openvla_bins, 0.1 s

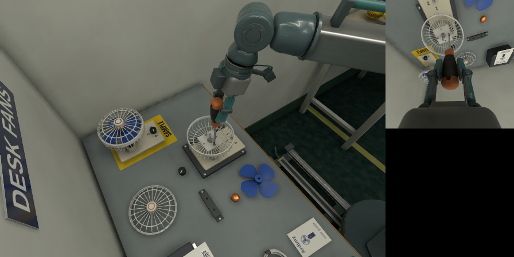R 68 -45 591, -20 63 75, 28 77 -57, 32. Base. Camera 1518, -4 -57 -82

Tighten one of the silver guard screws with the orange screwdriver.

127 127 129 126 103 94 0 128 128 128
